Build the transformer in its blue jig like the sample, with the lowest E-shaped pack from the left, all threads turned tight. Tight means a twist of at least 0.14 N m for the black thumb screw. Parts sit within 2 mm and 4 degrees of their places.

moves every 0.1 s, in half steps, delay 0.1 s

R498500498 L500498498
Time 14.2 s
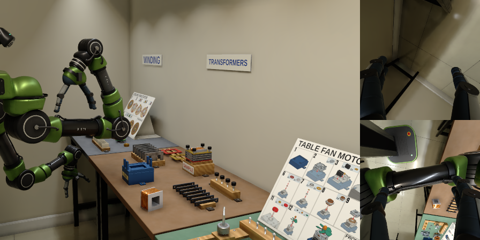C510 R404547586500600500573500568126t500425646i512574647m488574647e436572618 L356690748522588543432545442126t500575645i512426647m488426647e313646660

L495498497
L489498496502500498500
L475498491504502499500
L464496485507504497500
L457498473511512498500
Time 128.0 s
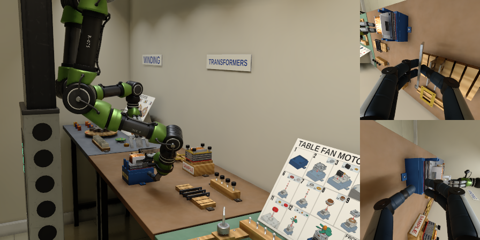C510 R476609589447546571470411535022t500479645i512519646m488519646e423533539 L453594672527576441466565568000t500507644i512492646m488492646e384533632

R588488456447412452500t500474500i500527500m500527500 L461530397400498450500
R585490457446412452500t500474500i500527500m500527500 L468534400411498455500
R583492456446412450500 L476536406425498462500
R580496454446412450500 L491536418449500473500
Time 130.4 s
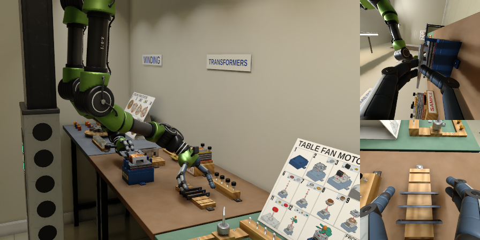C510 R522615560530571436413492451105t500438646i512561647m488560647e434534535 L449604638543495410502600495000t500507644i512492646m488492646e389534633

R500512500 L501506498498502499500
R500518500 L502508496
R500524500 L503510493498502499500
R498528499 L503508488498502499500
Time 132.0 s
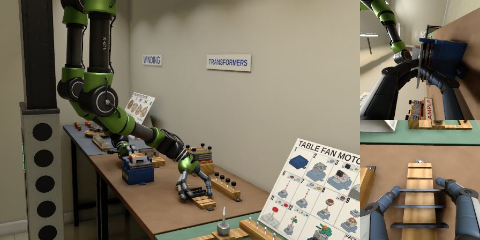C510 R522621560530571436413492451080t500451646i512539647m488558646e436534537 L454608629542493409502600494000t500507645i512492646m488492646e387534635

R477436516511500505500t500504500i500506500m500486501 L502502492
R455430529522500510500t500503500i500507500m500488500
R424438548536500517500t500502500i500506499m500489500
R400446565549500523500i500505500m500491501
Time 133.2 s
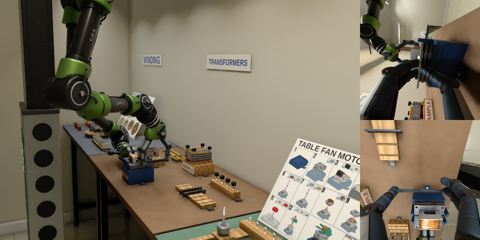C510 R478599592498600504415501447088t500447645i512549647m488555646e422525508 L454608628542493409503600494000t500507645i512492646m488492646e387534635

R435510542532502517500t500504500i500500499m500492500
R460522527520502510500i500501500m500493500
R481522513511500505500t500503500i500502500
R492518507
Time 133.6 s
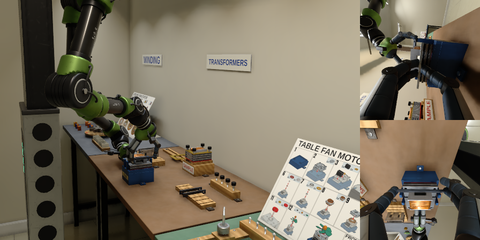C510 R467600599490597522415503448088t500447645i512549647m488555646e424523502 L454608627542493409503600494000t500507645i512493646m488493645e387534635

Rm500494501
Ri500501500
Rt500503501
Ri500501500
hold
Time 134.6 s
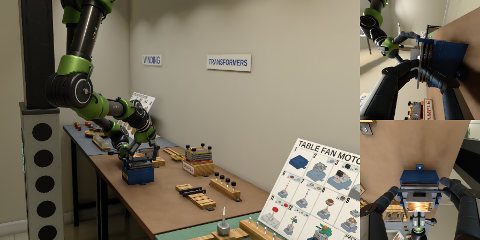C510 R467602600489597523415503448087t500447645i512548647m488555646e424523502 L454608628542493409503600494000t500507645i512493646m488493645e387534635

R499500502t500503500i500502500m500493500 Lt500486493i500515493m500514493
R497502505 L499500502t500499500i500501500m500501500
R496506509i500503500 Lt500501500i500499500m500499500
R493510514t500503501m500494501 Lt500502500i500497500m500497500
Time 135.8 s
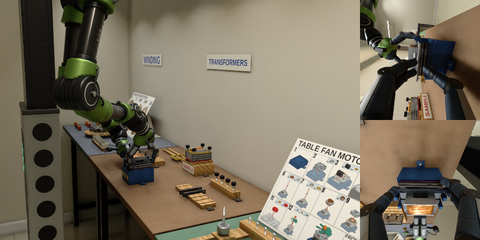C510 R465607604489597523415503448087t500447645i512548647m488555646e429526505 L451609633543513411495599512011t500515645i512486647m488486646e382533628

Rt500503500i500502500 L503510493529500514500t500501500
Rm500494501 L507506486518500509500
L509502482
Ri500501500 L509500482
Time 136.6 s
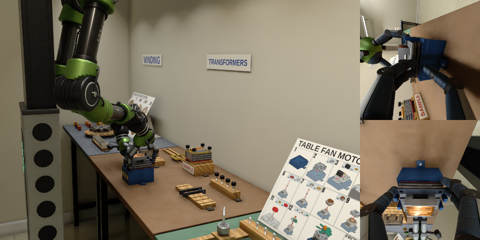C510 R465607604489597523415503448089t500446645i512550647m488555646e429526505 L453612630541531414487595528012t500516645i512486646m488486646e375531627

Rt500506500i500498500m500491501 L507500486
Rt500508500i500497500m500490501 L505500489
Ri500496500
Rt500506500i500499500m500492500
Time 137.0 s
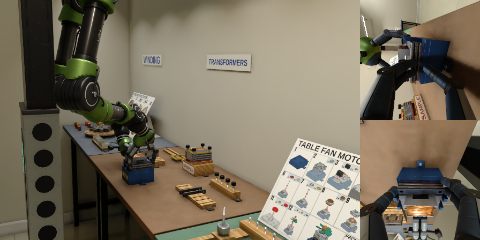C510 R465607604489597523415503448088t500447645i512549647m488555646e429526505 L454612627541531414487595528012t500516645i512486646m488486646e374531628

Rt500504500i500501500
Ri500502500m500493500
Rt500503501i500502500
Ri500502500m500494501
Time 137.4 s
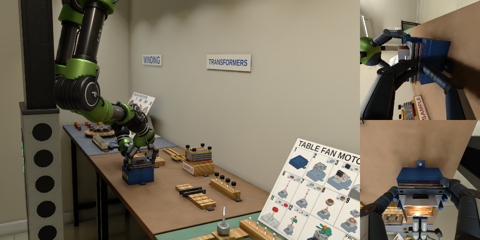C510 R465607604489597523415503448087t500447645i512548647m488555646e429526505 L454612627541531414487595528012t500516645i512486646m488486646e374531628

Rt500503500
hold
Rt500504500m500493501
hold
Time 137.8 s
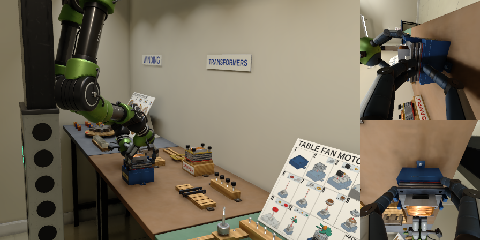C510 R465607604489597523415503448089t500447645i512550647m488555646e429526505 L454612627541531414487595528012t500516645i512486646m488486646e374531628

hold
Rt500503501m500494501
R499500502
Rt500503500i500501500
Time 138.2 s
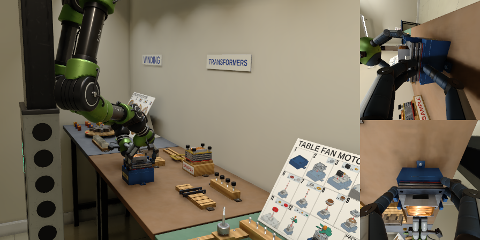C510 R465607604489597523415503448089t500446645i512550647m488555646e429526505 L454612627541531414487595528012t500516645i512486646m488486646e374531628

Rt500505500i500499500m500491500
Rt500508500i500496500m500489500
Rt500507500i500497500m500490500
Rt500505500i500499500m500492501
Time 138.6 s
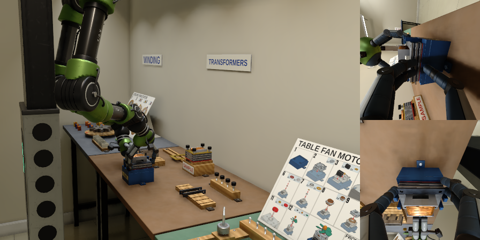C510 R465607605489597523415503448087t500447645i512548647m488555646e430526505 L454612627541531414487595528012t500516645i512486646m488486646e374531628

Rt500504500i500501500
Rt500503500m500494501
Rt500501500m500498500 L497496505
R500498500t500499500m500501500 L492492516
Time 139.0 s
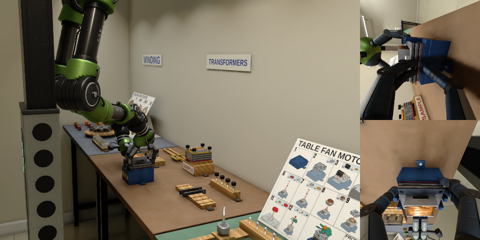C510 R465607605489597523415503448087t500447645i512548647m488555646e430526505 L454612627541531414487595528012t500516645i512486646m488486646e374531628

Rt500498500i500502500m500502500 L485484535503500499500
Rt500497500i500504500m500503500 L480476555505500498500
R499498497t500496500i500505500m500504500 L478468583513502495500
R500494496t500494500i500510500m500506500 L477464607522502495500
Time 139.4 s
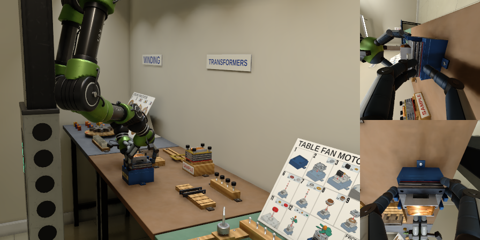C510 R465607605489597523415503448091t500445645i512550647m488558646e429526505 L452609632541532415487595529012t500516645i512486646m488486646e375531626

R502482492m500502500 L473460629531504495500
R506470487m500499500 L465458641537504498500
R515460478498502499500 L454458646537502502500
R527456471495504497500i500502499m500499500 L443456646537502507500
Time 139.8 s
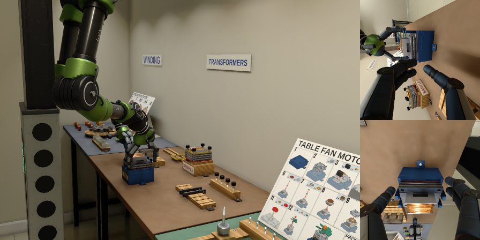C510 R466604603489597523415503448103t500439645i512559647m488561646e427525504 L447603655541545421490589545012t500516645i512486646m488486646e383532623

R553468459486506493500 L431456642534500512500
R580488450478510490500i500501500 L421454637531498515500
R606514440469514485500 L411454630528496520500
R624530436464516483500 L403454622524496523500
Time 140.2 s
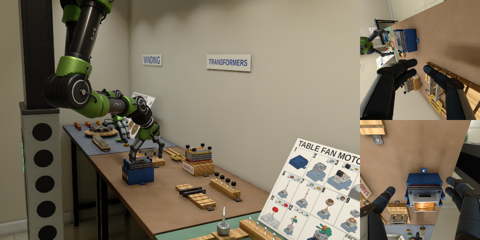C510 R474599597492598518413502450104t500439645i512561646m488560646e422524506 L438597675539560430486579560012t500516645i512486646m488486646e388533625

R635540432460518481500 L398456611519494525500
R638546431459518480500 L399458598514494527500
R633548431460518481500 L414466576511494523500
R622548435462516482500 L436474554507494519500
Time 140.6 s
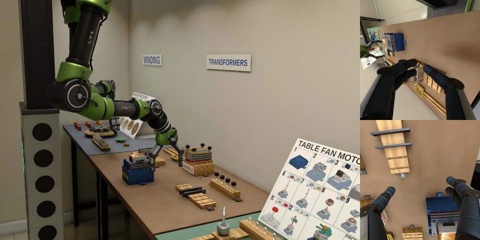C510 R495605586502600497409501458104t500439645i512561647m488560646e420529519 L421590695533572439474569568012t500516645i512486646m488486646e393534632

R597548447470514483500 L462484528
R569544462479510488500 L481492513
R539534479488506492500 L492496503
R519524489
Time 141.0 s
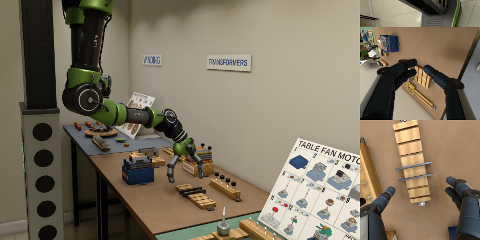C510 R514614576510597478406502466104t500439645i512561647m488560646e428533532 L413587702528576442467565569012t500516645i512486646m488486646e395535636

hold
hold
hold
hold
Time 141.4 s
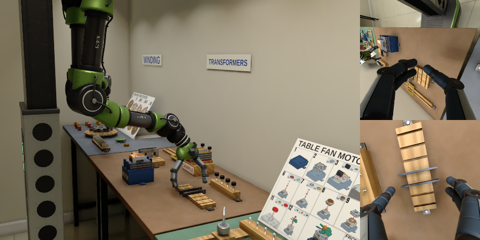C510 R515616575511597477406503467104t500439645i512561647m488560646e428533532 L413586702528576442467564569012t500516645i512486646m488486646e395535636

hold
R500502500
R500506500
R500512500500498500500
R498518499
R498524499
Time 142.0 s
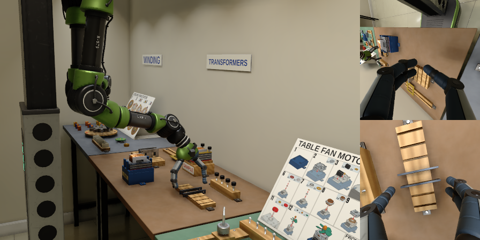C510 R515617575511597477406503467104t500439645i512561647m488560646e429533533 L413586702528576442467564569012t500516645i512486646m488486646e395535636

R498528499
R498526499
R498522499t500505501i500496500m500495501
R498514499t500506501m500494501
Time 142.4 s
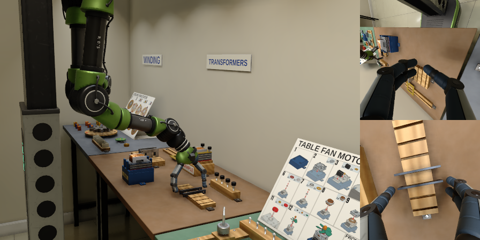C510 R515622575511597477406503466104t500439645i512561647m488560646e430533534 L413586702528576442467564569012t500516645i512486646m488486646e395535636

R498510499t500506500i500495500
Rt500504500i500495500m500496500
Ri500495500m500497500
Rt500511501i500492501m500493501
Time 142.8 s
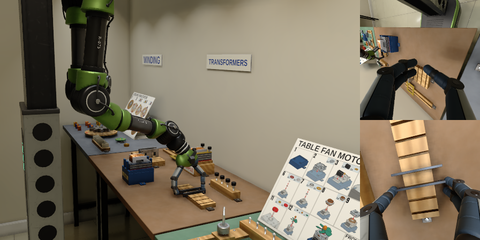C510 R515624576511597477406503466093t500445646i512556647m488555647e431534534 L413586702528576442467564569012t500516645i512486646m488486646e395535636

R501498498t500523499i500484501m500485500
R501494498t500527498i500479501m500482500
R500484500t500518499i500481501m500490500
R497466501t500513499i500478500m500496499
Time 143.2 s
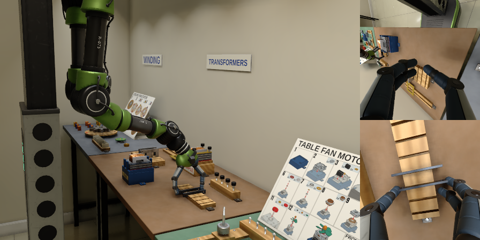C510 R515624575511597477406503466080t500452646i512559646m488541647e431534534 L413586702528576442467565569012t500516645i512486646m488486646e395535636

R493446505t500508499i500481500m500502499
R475430519t500505500i500484501m500505500
R454422536t500503500i500486501m500507500
R428420558t500503500i500488501m500506500
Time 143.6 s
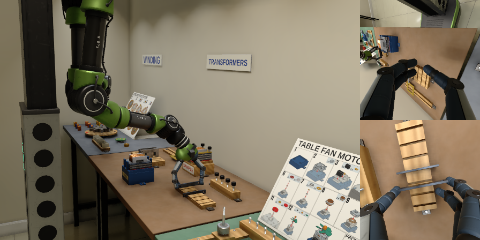C510 R514616577511597477406503466081t500451645i512559646m488540647e429533532 L413586702528576442467565569012t500516645i512486646m488486646e395535636

R408424576t500503500i500489501m500505500
R394428587t500503501i500491501m500504500
R389430593t500503501m500503500
R385434596m500502500
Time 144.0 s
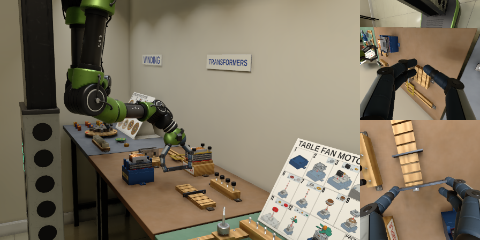C510 R501603588512597477406503466086t500449645i512557646m488547647e430532525 L413586702528576442467565569012t500516645i512486646m488486646e395535636

R382440597t500503500i500493501m500502500
R378454601
R377472603t500503500
R376490605
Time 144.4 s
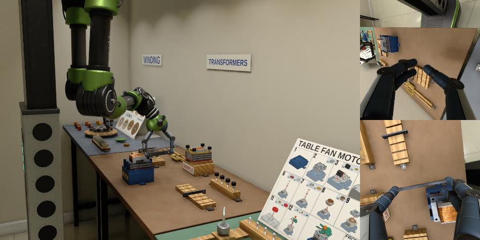C510 R482593604512597477406504466088t500448645i512556646m488549647e439533527 L413586702528576442467564569012t500516645i512486646m488486646e395535636

R378506601i500494500
R390522589
R410534572t500503500
R440542547
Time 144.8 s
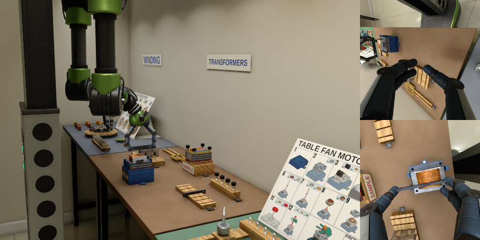C510 R462593621512597477406504466088t500447645i512556646m488549647e443535542 L413587702528576442467564569012t500516645i512486646m488486646e395535636

R466540524m500501500
R486532506
R496520500
hold
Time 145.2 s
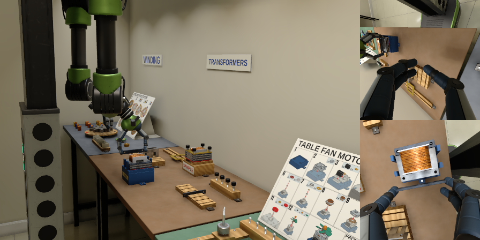C510 R454600627512596476406503466088t500447645i512556646m488550647e442535549 L413587702528576442467565569012t500516645i512486646m488486646e395535636

hold
hold
hold
hold
hold
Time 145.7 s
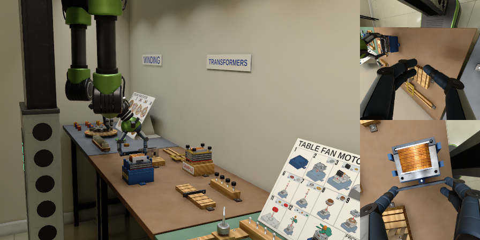C510 R454601627511597477406503466088t500447645i512556646m488550647e442535549 L413587702528576442467565569012t500516645i512486646m488486646e395535636

hold
R500498496
R498498495
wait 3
R501502498
R502506496
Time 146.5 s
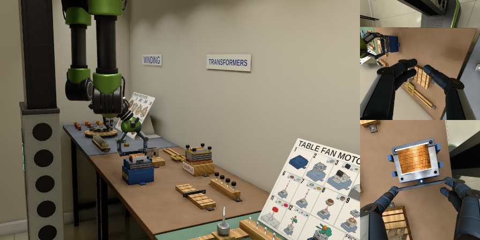C510 R454601627511597477406503466088t500447645i512556646m488550647e442535549 L413587702528576442467565569012t500516645i512486646m488486646e395535636

R503514495
R503518493
R504518491
R504516491
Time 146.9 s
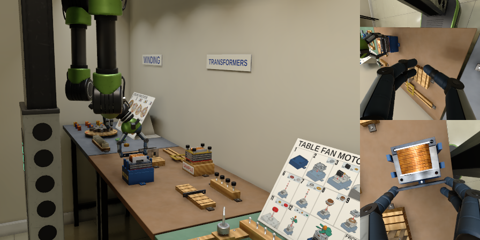C510 R454603626511597477406503466088t500447645i512556646m488550647e442535549 L413587702528576442467565569012t500516645i512486646m488486646e395535636

R505510489500500500500
R503504488
R503502488
R503500488
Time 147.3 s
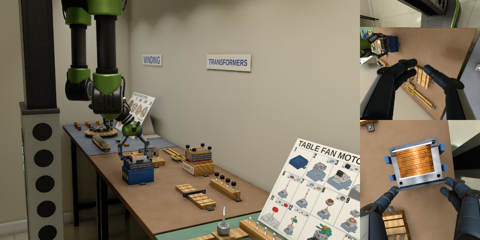C510 R455605625511597477406503466088t500447645i512556646m488550647e442535548 L413587702528576442467565569012t500516645i512486646m488486646e395535636

R503502488
R503502488
R503504490
R503504490
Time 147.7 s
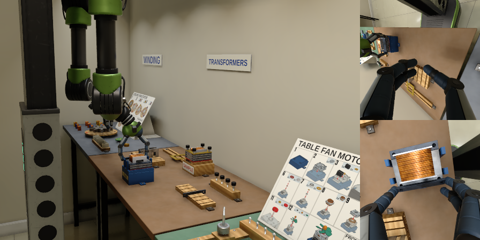C510 R456605624511597477406503466088t500447645i512556646m488550647e443535547 L413587702528576442467565569012t500516645i512486646m488486646e395535636

hold
R501502494
hold
hold
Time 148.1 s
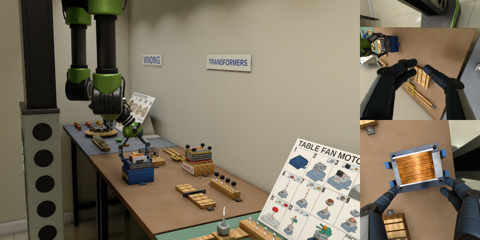C510 R456606623511597477406503466088t500447645i512556646m488550647e443535546 L413587702528576442467565569012t500516645i512486646m488486646e395535636

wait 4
R501500498
hold
hold
hold
Rt500503501i500496501
R501498498t500501500i500499500
Rt500499500i500501500m500501500
R498494499t500498500i500502500m500503500
R497488501t500496500i500503500m500504500
R495476506t500495500i500504500m500505500
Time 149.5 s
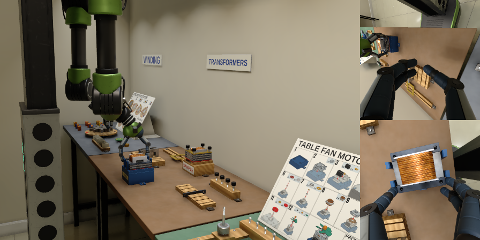C510 R457606623511597476406503466091t500446645i512558646m488551647e443535546 L413587702528576442467565569012t500516645i512486646m488486646e395535636

R494464513t500493500m500507500
R492452521507506503500t500495500i500501501m500506500
R492446525516516508500t500505500i500494500m500497499
R500450529534532516500t500512500i500487500m500490499
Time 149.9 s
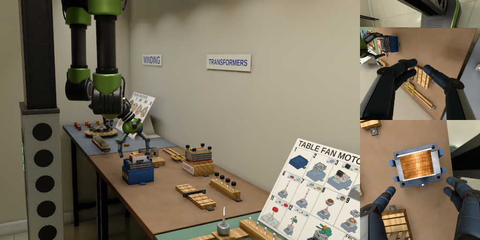C510 R456601625511597477406503467103t500439645i512561646m488558647e443535547 L413587702528576442467565569012t500516645i512486646m488486646e395535636

R506460529550550524500t500512500i500487500m500489499
R511470532562566532500t500512500i500487500m500488500
R513476533569578537500t500512500i500487500m500487500
R512482535567588541500t500512500i500487500m500487500
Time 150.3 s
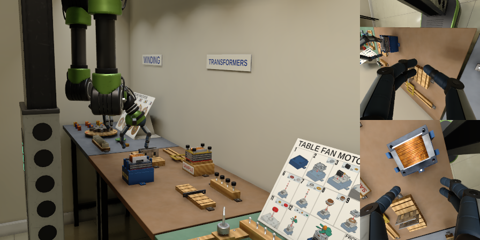C510 R456594631496600501401496491077t500452645i512547646m488546646e443535542 L413587702528576442467565569012t500516645i512486646m488486646e395535636

R514486536561592543500t500512500i500488500m500488500
R513488537556596545500t500512500i500488500m500488500
R512492539552600545500t500512500i500488500m500488500
R510496540547602545500t500512500i500488500m500488500
